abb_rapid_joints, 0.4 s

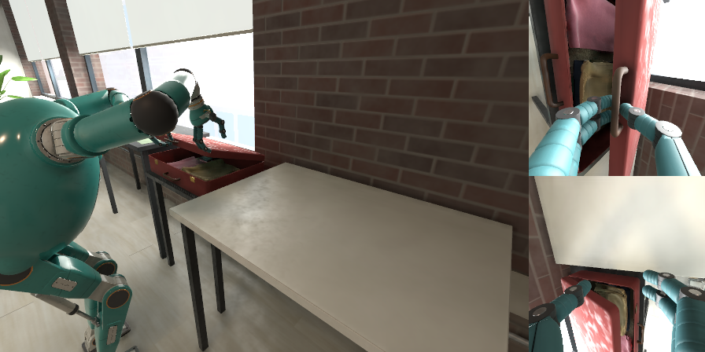R joints 107 102 -56 125 95 -83 -129, 482 -310 310, 42 1 -91, -91 -3 -42, 70, tips 0 -44 146, 12 43 146, -12 43 147. L joints 116 59 -79 140 -133 98 108, 495 99 238, 76 3 -65, 65 2 76, 5, tips 0 12 146, 12 -10 147, -12 -11 147. Torso joints 379. Base. Camera -44 -1087 552, 66 65 -38, 70 -71 0
T_ROB_R: MoveAbsJ [107.1,101.6,-56.3,125.2,94.8,-83.2,-129.0], vmax, fine, tool0;
T_ROB_R: g_MoveTo 69.6;
T_ROB_R: Set_thumb [0.0,-43.9,145.7];
T_ROB_R: Set_index [11.5,43.0,146.3];
T_ROB_R: Set_middle [-11.5,42.6,146.6];
T_ROB_L: MoveAbsJ [116.0,59.1,-79.1,139.8,-132.7,98.4,107.8], vmax, fine, tool0;
T_ROB_L: g_MoveTo 5.3;
T_ROB_L: Set_thumb [0.0,11.8,145.7];
T_ROB_L: Set_index [11.5,-10.4,146.9];
T_ROB_L: Set_middle [-11.5,-10.8,146.6];
Set_torso [378.8];
Set_base [0.0,0.0,0.0];

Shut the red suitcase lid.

T_ROB_R: g_MoveTo 70.1;
T_ROB_R: Set_index [11.5,43.4,146.3];
T_ROB_R: Set_middle [-11.5,42.7,146.5];
T_ROB_L: MoveAbsJ [111.9,56.4,-82.8,141.7,-140.2,101.0,111.3], vmax, fine, tool0;
T_ROB_L: g_MoveTo 3.0;
T_ROB_L: Set_thumb [0.0,11.9,145.8];
T_ROB_L: Set_index [11.5,-8.3,146.2];
T_ROB_L: Set_middle [-11.5,-8.3,145.5];
Set_base [-0.1,0.0,0.0];
